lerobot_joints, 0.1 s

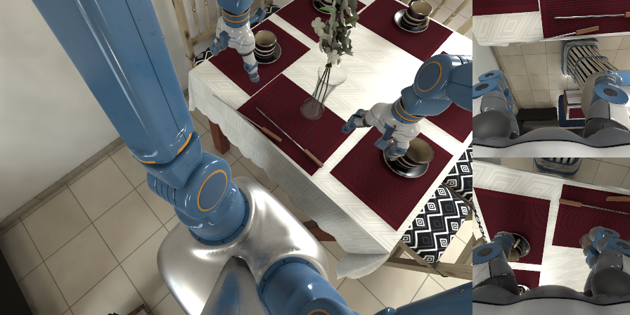R joints -19 37 6 103 -28 52 -52, 445 -18 257, 0 0 -100, -10 99 0, 101, tips 0 -63 117, 15 61 118, -15 61 118. L joints 14 3 -11 118 -22 53 78, 332 376 307, 0 0 -100, 0 -100 0, 115, tips 0 72 116, 15 -71 117, -15 -71 117. Torso joints 277. Camera 18 41 755, 25 26 -93, 73 -68 0
{"right_j1.pos": -19.2, "right_j2.pos": 36.5, "right_j3.pos": 5.6, "right_j4.pos": 103.4, "right_j5.pos": -27.7, "right_j6.pos": 52.2, "right_j7.pos": -52.4, "right_grip.pos": 88, "right_thumb_x.pos": 0.0, "right_thumb_y.pos": -63.1, "right_thumb_z.pos": 116.6, "right_index_x.pos": 15.3, "right_index_y.pos": 60.7, "right_index_z.pos": 118.0, "right_middle_x.pos": -15.3, "right_middle_y.pos": 60.7, "right_middle_z.pos": 118.0, "left_j1.pos": 14.4, "left_j2.pos": 2.6, "left_j3.pos": -10.7, "left_j4.pos": 118.2, "left_j5.pos": -22.2, "left_j6.pos": 52.8, "left_j7.pos": 77.5, "left_grip.pos": 100, "left_thumb_x.pos": 0.0, "left_thumb_y.pos": 72.0, "left_thumb_z.pos": 115.6, "left_index_x.pos": 15.2, "left_index_y.pos": -70.7, "left_index_z.pos": 117.3, "left_middle_x.pos": -15.2, "left_middle_y.pos": -70.7, "left_middle_z.pos": 117.3, "t1.pos": 276.6}

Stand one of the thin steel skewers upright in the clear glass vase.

{"right_j1.pos": -18.5, "right_j2.pos": 37.8, "right_j3.pos": 7.3, "right_j4.pos": 103.6, "right_j5.pos": -29.4, "right_j6.pos": 51.5, "right_j7.pos": -58.1, "right_grip.pos": 74, "right_thumb_x.pos": 0.0, "right_thumb_y.pos": -53.1, "right_thumb_z.pos": 115.6, "right_index_x.pos": 15.3, "right_index_y.pos": 50.7, "right_index_z.pos": 117.0, "right_middle_x.pos": -15.3, "right_middle_y.pos": 50.7, "right_middle_z.pos": 117.0, "left_j1.pos": 17.8, "left_j2.pos": 8.0, "left_j3.pos": -13.0, "left_j4.pos": 112.7, "left_j5.pos": -20.0, "left_j6.pos": 50.9, "left_j7.pos": 71.0, "left_grip.pos": 100, "left_thumb_x.pos": 0.0, "left_thumb_y.pos": 72.0, "left_thumb_z.pos": 115.6, "left_index_x.pos": 15.2, "left_index_y.pos": -70.7, "left_index_z.pos": 117.3, "left_middle_x.pos": -15.2, "left_middle_y.pos": -70.7, "left_middle_z.pos": 117.3, "t1.pos": 276.6}
